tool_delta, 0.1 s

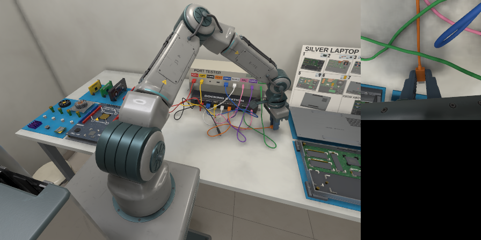R 394 529 579, 26 97 2, -8 0 100, 15. Base. Camera 550, -2 64 77, 100 3 0

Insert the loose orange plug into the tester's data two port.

R485501482499499498485 B500500500
